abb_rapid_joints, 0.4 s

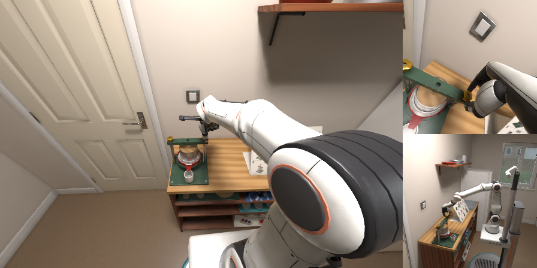R joints -11 -2 116 -33 37 27, 607 75 248, 0 0 -100, 99 -17 0, 13, tips 13 43 175, 22 90 177, 9 64 89, -14 61 79, -31 60 72. Torso joints 519. Base. Camera 25 148 775, 75 -7 -65, -9 -100 0
MoveAbsJ [-10.6,-1.7,116.4,-33.0,37.4,27.0], vmax, fine, tool0;
g_MoveTo 12.8;
Set_thumb [13.3,42.7,175.5];
Set_index [21.6,89.6,177.3];
Set_middle [9.4,63.9,88.6];
Set_ring [-14.1,61.1,79.1];
Set_little [-31.4,59.8,71.9];
Set_torso [519.4];
Set_base [0.0,0.0,0.0];

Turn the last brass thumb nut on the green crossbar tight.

MoveAbsJ [-17.2,2.0,112.2,-54.0,54.7,57.3], vmax, fine, tool0;
g_MoveTo 0.0;
Set_thumb [29.6,71.6,166.5];
Set_index [25.9,62.8,167.6];
Set_middle [9.3,63.6,89.0];
Set_ring [-14.3,61.4,78.6];
Set_little [-30.6,59.2,72.4];
Set_base [-0.1,0.2,0.0];
